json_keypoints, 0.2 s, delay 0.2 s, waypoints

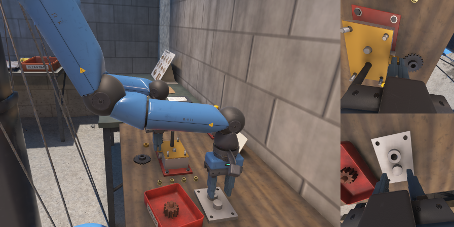R 539 -274 67, 0 0 -100, 100 0 0, 42. L 402 1 73, 0 0 -100, -100 0 0, 4. Base. Camera 257 -781 517, 22 91 -36, 97 -22 4
{"right": {"points": [539.0, -273.9, 186.7, 507.8, -273.8, 66.8, 569.9, -273.9, 66.7]}, "left": {"points": [401.4, 1.7, 193.1, 390.1, 1.4, 73.0, 413.8, 1.5, 73.2]}, "base": [0.0, 0.0, 0.000]}

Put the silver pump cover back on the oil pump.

{"right": {"points": [539.0, -273.9, 171.7, 507.8, -273.8, 51.8, 569.9, -273.9, 51.7]}, "left": {"points": [402.2, 1.3, 193.1, 382.6, 1.3, 73.1, 421.3, 1.5, 73.1]}, "base": [0.0, -0.4, 0.000]}
